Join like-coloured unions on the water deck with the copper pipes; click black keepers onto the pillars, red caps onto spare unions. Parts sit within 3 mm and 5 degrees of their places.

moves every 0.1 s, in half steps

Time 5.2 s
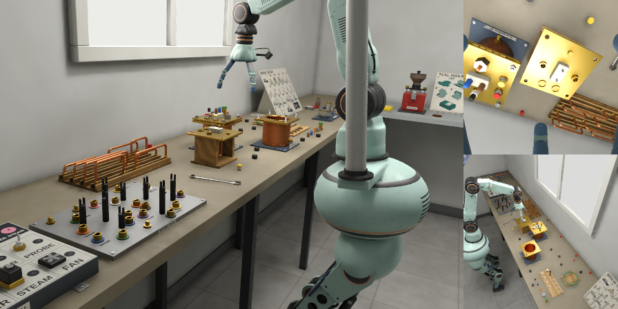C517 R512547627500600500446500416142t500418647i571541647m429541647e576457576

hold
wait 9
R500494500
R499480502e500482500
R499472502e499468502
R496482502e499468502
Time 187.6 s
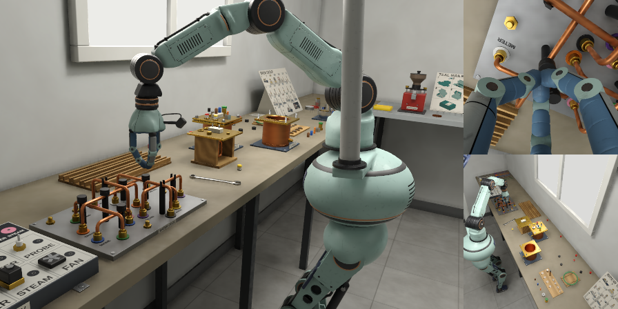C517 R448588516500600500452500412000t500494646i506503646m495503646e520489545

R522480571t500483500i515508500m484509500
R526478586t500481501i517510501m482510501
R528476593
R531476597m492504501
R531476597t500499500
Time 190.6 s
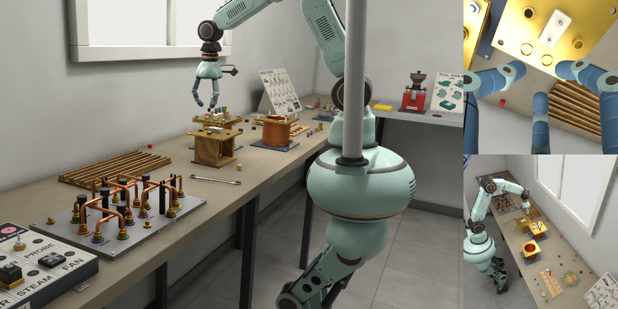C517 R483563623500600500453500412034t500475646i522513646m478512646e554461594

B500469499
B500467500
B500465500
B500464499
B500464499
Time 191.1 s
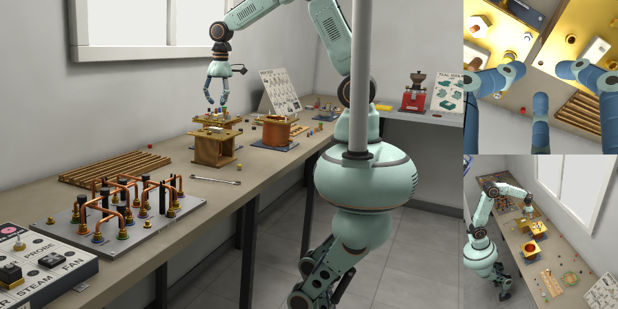C517 R491563638500600500453500412034t500475646i522513646m478512646e563461611

B500466500
B500467500
B500469500
B500472500
B500477500
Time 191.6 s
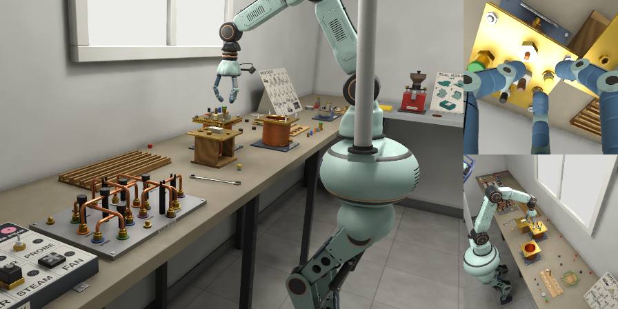C517 R500563655500600500453500412034t500475646i522513646m478512646e571461626

B500481499
B500486499
B500491500
hold
hold
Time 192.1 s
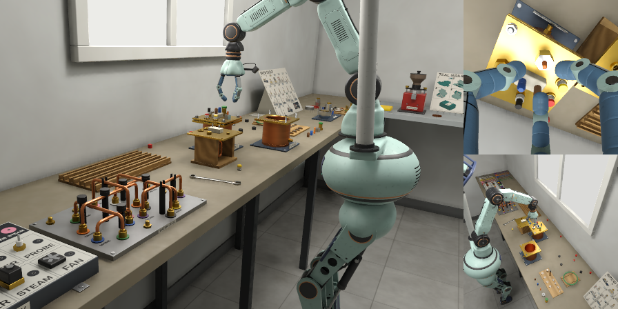C517 R503563660500600500453500412034t500475646i522513646m478512646e574461632

hold
R509504528
R520510562
R526516586
R527520594
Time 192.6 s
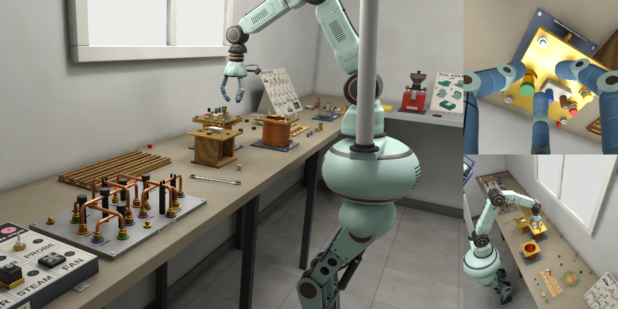C517 R507566674500600500453500412034t500475646i522513646m478512646e574462636

R529522595
R531528597
R529532595
R529536595
R530540594
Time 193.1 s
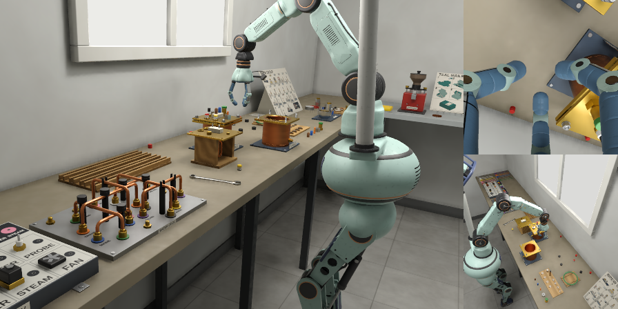C517 R515574700500600500453500412034t500475646i522513646m478512646e572468649

R528540593
R528540593
R528542593
R528542593
R528540593
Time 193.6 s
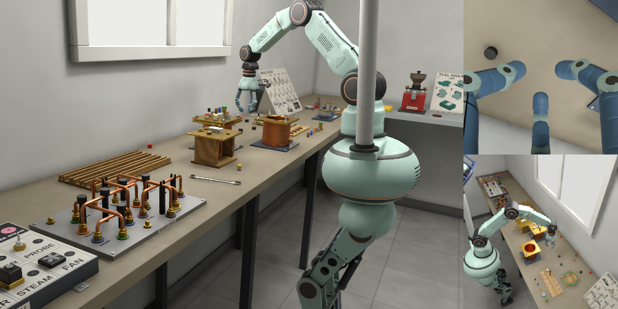C517 R523586726500600500453500412034t500475646i522513646m478512646e570480665

R528540593
R528540593
R528540593
R528540590
R526538586
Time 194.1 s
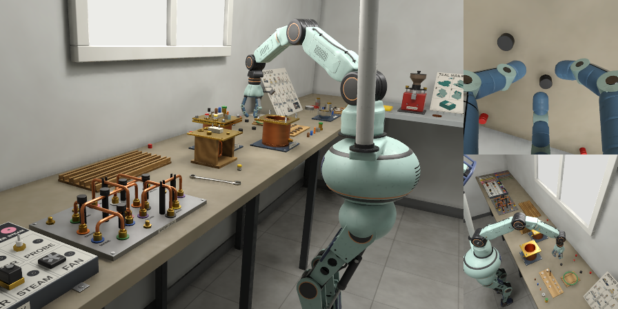C517 R531596752500600500453500412034t500475646i522513646m478512646e571497682

R523536576
R517530553
R509522528
R502512511
hold
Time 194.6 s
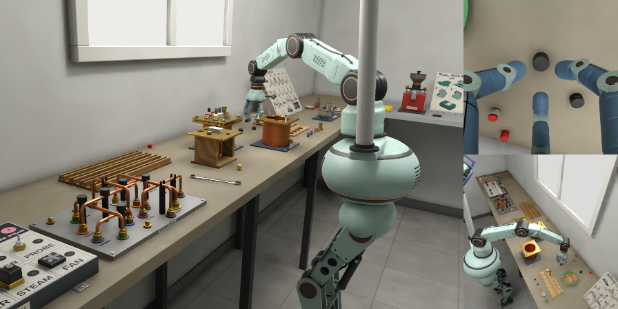C517 R534602762500600500453500412034t500475646i522513646m478512646e573511690

hold
hold
R500516500
R500532500499500502500
R500538500
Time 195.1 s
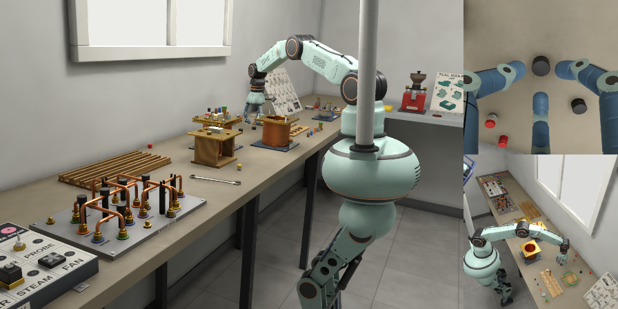C517 R534607762500600500453500412034t500475646i522513646m478512646e572512690

R502534501
R500526500
R500520500
R500510500
hold
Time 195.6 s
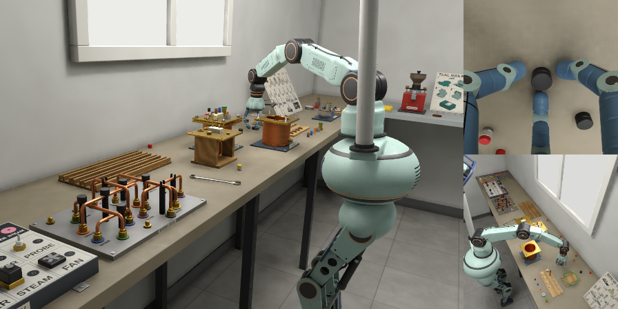C517 R534612762499600500453500412034t500475646i522513646m478512646e572516691

hold
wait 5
Rt500510500i491495500m509495500
Rt500502499i497498499m504498499
Rt500503500i497498500m503498500
Rt500504500i496498500m504498500
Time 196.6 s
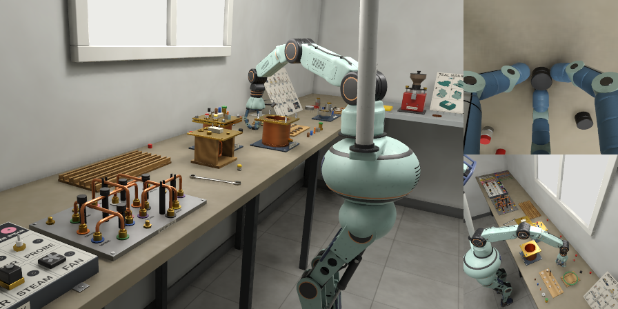C517 R534612762499600500453500412024t500479646i517510646m483510646e572516691

Rt500503501i497498501
Rt500504500i496498500
Rt500501499i497499498m503499498
Rt500504498i493497496m506496496
R500498500t500505498i493496496m507496496
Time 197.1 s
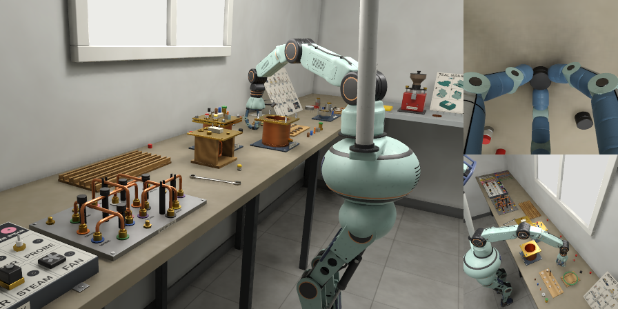C517 R534612762499600500453500412018t500483646i515508646m486508646e572516691

R500492500
R499476497t500504498
R497458493
R491452474
R482456449i494497497
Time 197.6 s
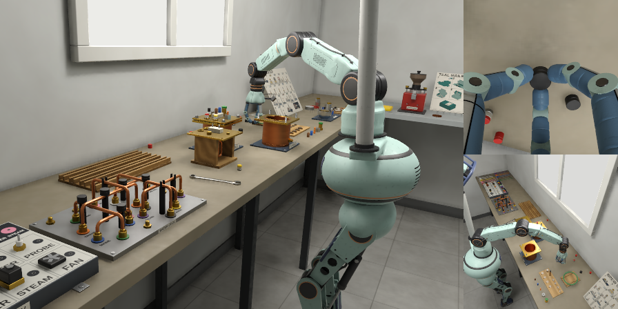C517 R532603758499600500453500412017t500483646i515508646m486508646e572509689

R474458429
R469460418
R467458411498500499500
R468458410
R468458410
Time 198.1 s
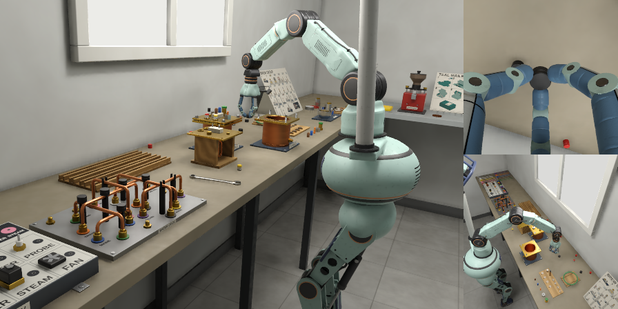C517 R524592734500600500453500412017t500483646i514508646m486508646e569490675

R467458411
R467456411
R468456412
R468456412
R468454412
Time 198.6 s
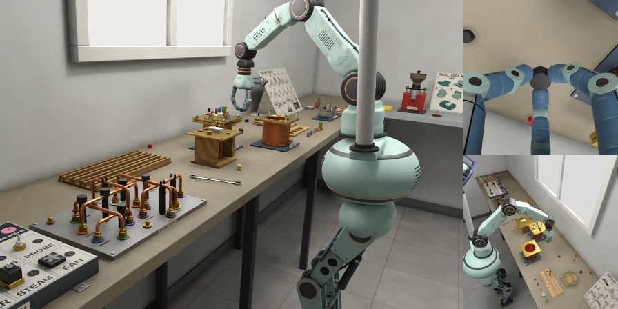C517 R516581712500600500453500412017t500483646i514508646m486508646e569476659

R468456412
R467456411
R467458411500500500500
R467460411
R466464408
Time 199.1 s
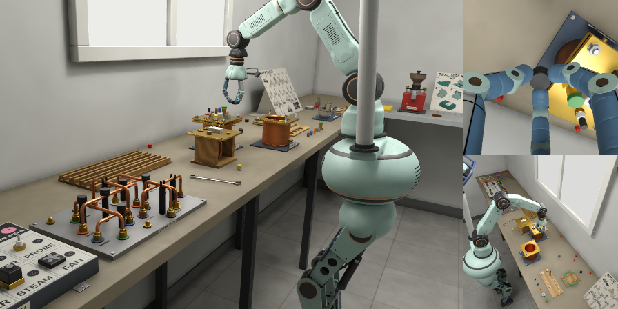C517 R507570688500600501453500412017t500483646i514508646m486508646e571467644

R464470407498500499500
R464476405
R466482406
R470486416
R477490435
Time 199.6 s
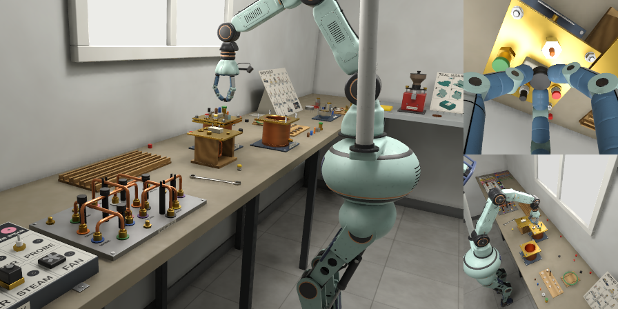C517 R497563661500600501453501412017t500483646i514508646m486508646e570464634

R484494460
R493498483
hold
Rt500505498i495497498
hold
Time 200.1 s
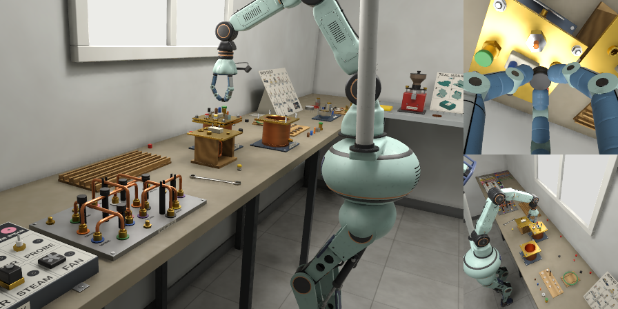C517 R495563657500600500453500412017t500483646i515508646m486508646e570464632

hold
B500503500
B500508500
B500513500
B500518501
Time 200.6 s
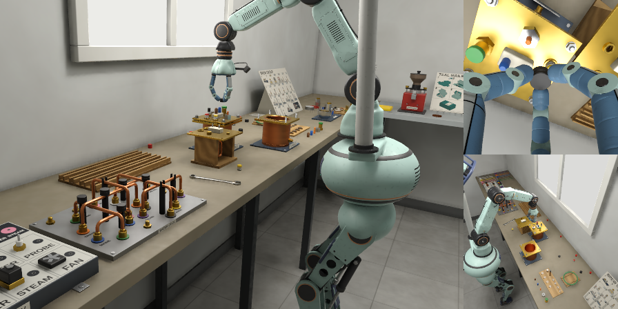C517 R494563654500600500453500412017t500483646i515508646m486508646e568464629

B500522501
B500525501
B500527500
B499530501
B499532501
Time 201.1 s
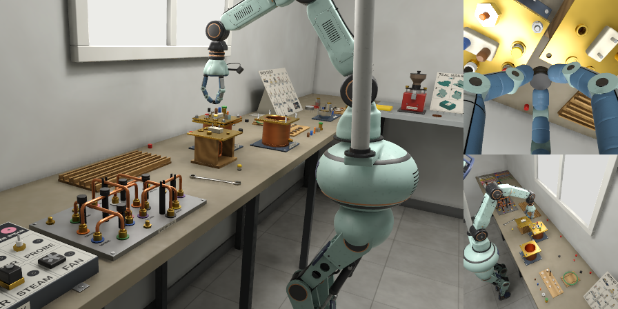C517 R487563640500600500453500412017t500483646i515508646m486508646e562464617

B500535501
B500536501
B500537501
B500537501
B500537501
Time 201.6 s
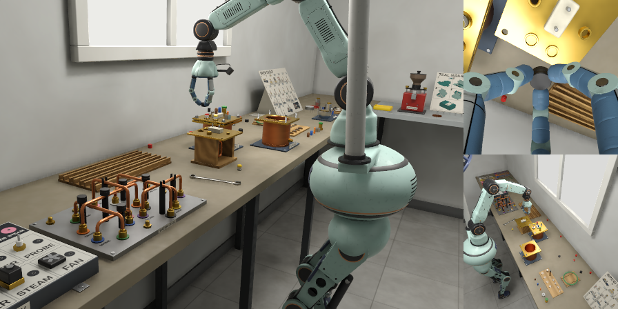C517 R477563622500600500454500411017t500483646i515508646m486508646e552464599

B499537501
B499535501
B500533501
B500531501
B500528500
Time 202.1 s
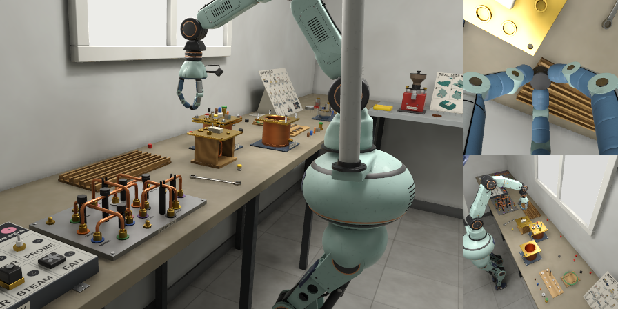C517 R468563605500600500454500411017t500483646i515508646m486508646e544464582

B500525500
B500522501
B500518501
B500514500
B500510500
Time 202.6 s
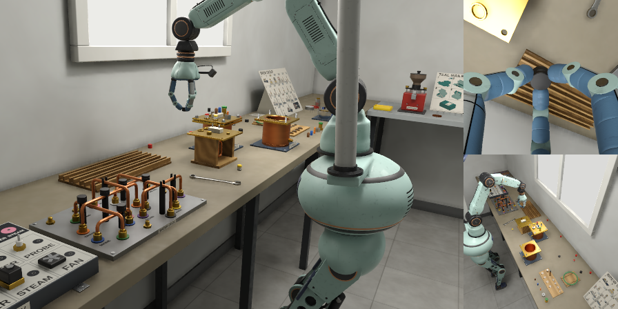C517 R463563596500600500454500411017t500483646i515508646m486508646e538464572

B500505500
hold
hold
hold
hold
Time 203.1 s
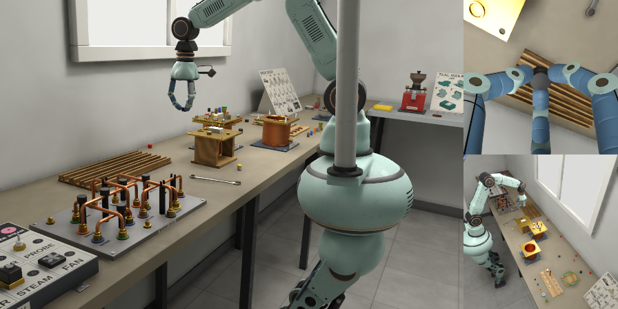C517 R463563595500600500454500411017t500483646i515508646m486508646e538464571

hold
R489506470
R478512441
R471516419
R466520406
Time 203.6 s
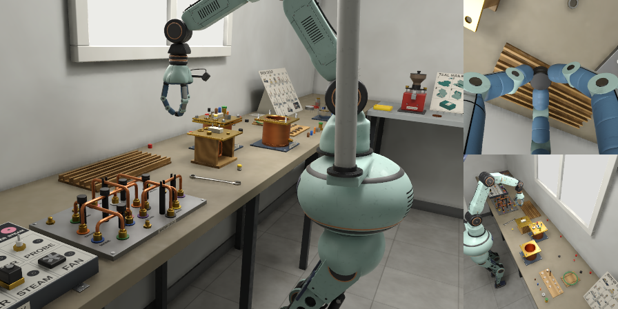C517 R458565582500600500454500411017t500483646i515508646m486508646e535465567

R465520400
R465520400
R463520402
R465520403
R465520400
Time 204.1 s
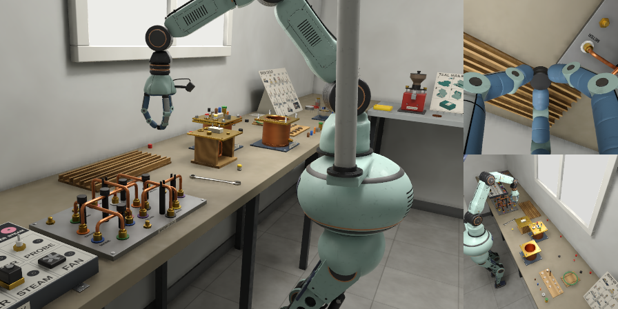C517 R448571554500600500454500411017t500483646i515508646m486508646e527470557

R465520400
R465520403
R465520403
R463520402500502500500
R463520402
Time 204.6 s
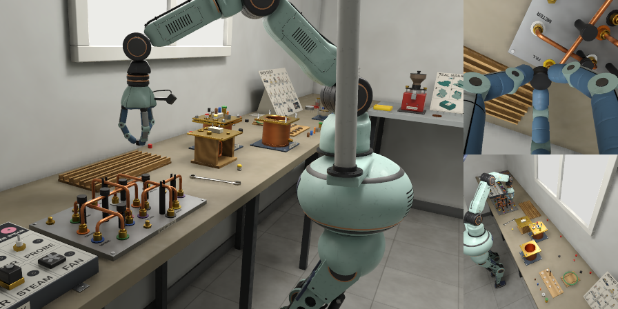C517 R439576530501600500453501412017t500483646i515508646m486508646e517479545

R463522402
R465520403
R465520400
R465520403
R468520412
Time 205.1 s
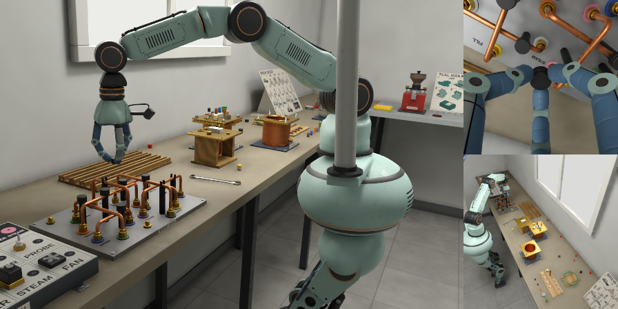C517 R430581503501600501453501412017t500483646i515508646m486508646e508496530

R474518429
R483520454
R492522477499500502500
R495512494
R498504499
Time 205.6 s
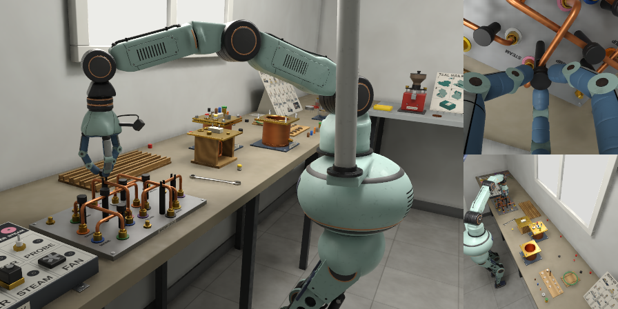C517 R425586491500600500453500412017t500483646i515508646m486508646e504508523

hold
hold
R501502503499500502500
R501504503
R501508503
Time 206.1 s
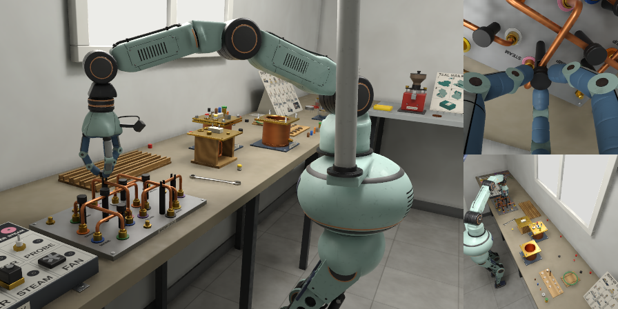C517 R425587492500600500453499412017t500483646i515508646m486508646e504506524

R502510501
R500512500i494497497m505497498
R500510500
R500508500
hold
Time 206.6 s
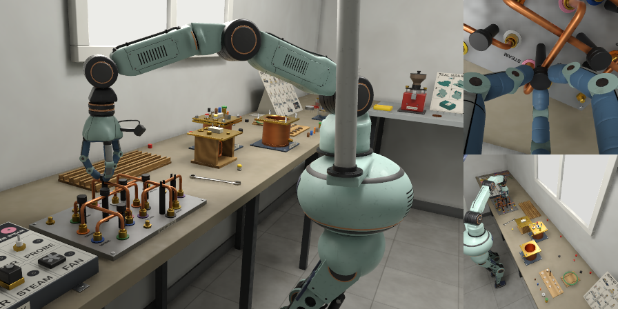C517 R426589492500600500453500412018t500483646i515508646m486508646e504507524

hold
Rt500503498i496497498m504498498
Rt500501499i499499499m502499499
Rt500499500i501501500m499501500
Rt500497500i503502500m497502500
hold
Rt500498500
R500496500m498501500
R500484500t500499501i501501501
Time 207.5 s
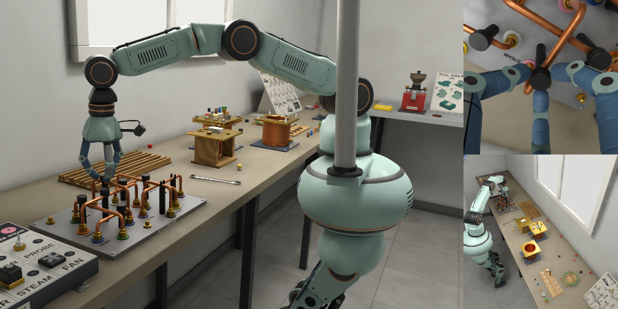C517 R426589492500600500453500412025t500480646i518510646m483510646e504507524

R500472500t500499501
R500478500t500499501
R500492500502500501500t500499500
hold
hold
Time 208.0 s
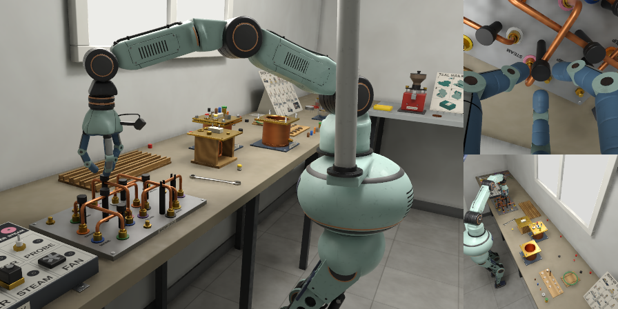C517 R426585492499600500453500412027t500478646i519511647m482511646e505505524

Rt500505500i495497499m503498500
Rt500504500
Rt500505500i495497500m503498500
Rt500505500i496498500m504498500
Ri496498500
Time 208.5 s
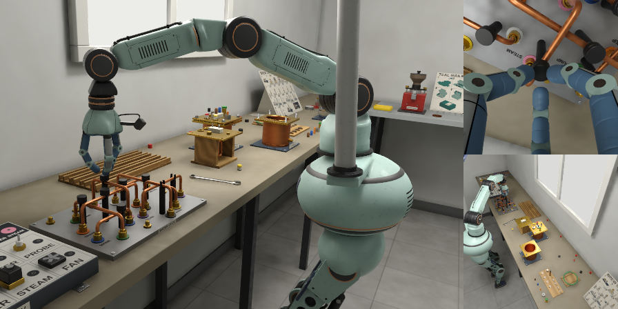C517 R426585492499600500453500412015t500485646i513508647m486508646e505505524

Rt500505500i496497500m504498500
Rt500505500i496497500m504498500
Rt500505500i496497500m504498500
Rt500505500i495498500m504498500
Rt500505500i495498500m504498500
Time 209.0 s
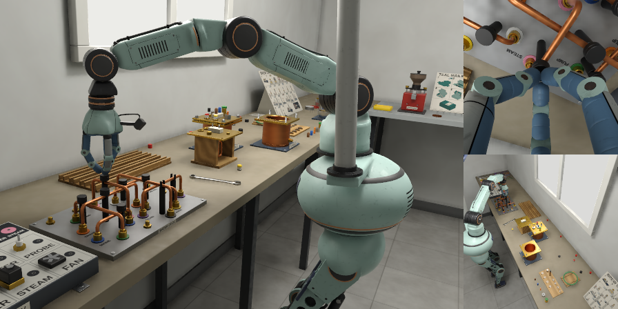C517 R426585492499600500453500412002t500492647i507504647m491506646e505505524

Rt500505500i496498500m504497500
Rm504497500
Rt500502499
R500506500t500506497i493495496m506496497
R500512500
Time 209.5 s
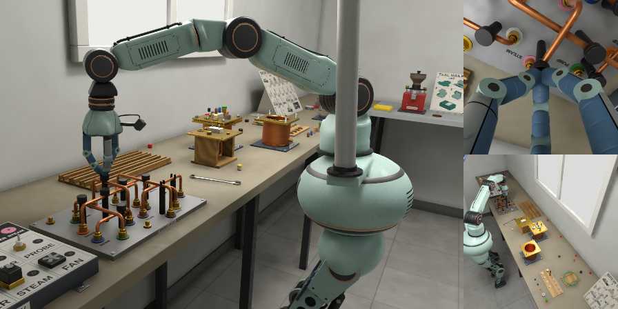C517 R426586492499600500453500412000t500493648i506504648m493504648e505506524

R500518500i493495496
R502526501
R501536503t500515491i481489487m517490488
R499544502t500525484i470482475m528484476
R499544502t500529479i465479467m533481468
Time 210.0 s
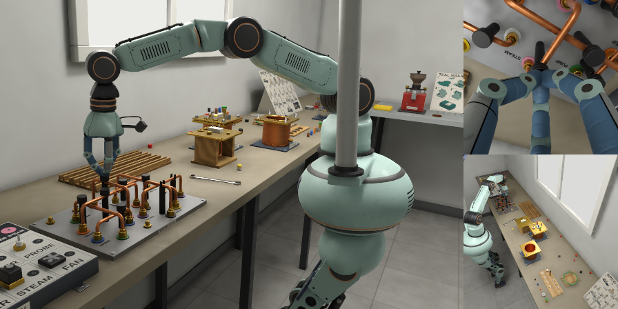C517 R426586491498600500453499412000t500495646i505504646m494504646e505506524

R498540503i466479468m532481470
R496528502
R496512502
R495498504
R495488504500500500500
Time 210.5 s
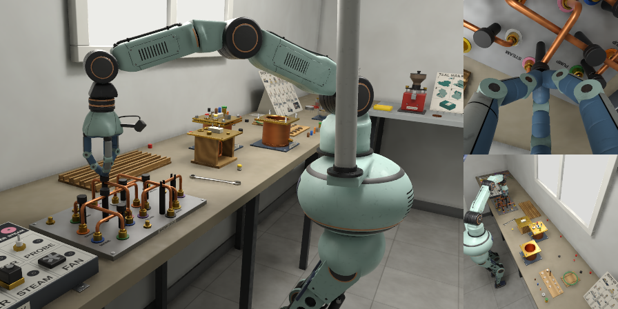C517 R426586491499600500453500412000t500496646i504504646m494504646e505506524

R499486502m532481470
hold
hold
hold
hold
hold
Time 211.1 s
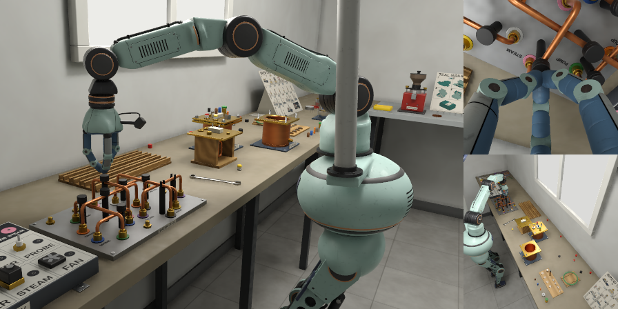C517 R426585492499600500453500412000t500496646i504504647m494504646e505505524

R502490508t500523483i471481472m528484474
R506482519500502500500t500506493i488492488m512493489
R514480544500504500500t500485499i510505498m491506499
R521482568500504500500t500479500i518511501m483510501
R527482587500506500500t500481502
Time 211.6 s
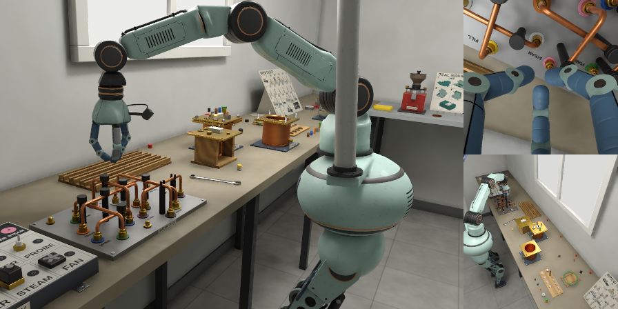C517 R429580503499600500451499413021t500480645i515510645m485509645e508496530

R530482594500508500500i512507502
R531482597501508498500t500497501
R531482599501506498500i502500500m499501500
R531480599501506498500i500499500
R532480598501506498500t500501500
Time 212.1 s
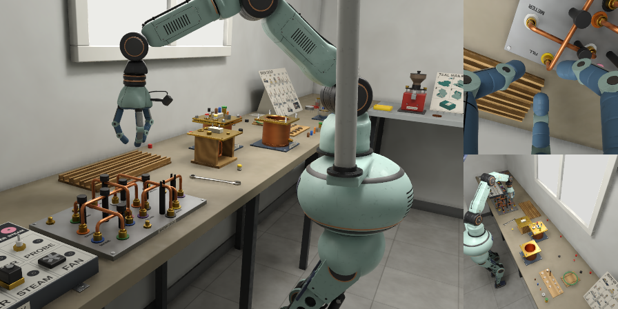C517 R438575530499600500445499417037t500474647i522514647m478513646e516480544

R531482597501508498500m500499500
R531482597501508498500t500501500m501499500
R529480598501508498500i500499500
R529480598500506500500
R531482597500506500500
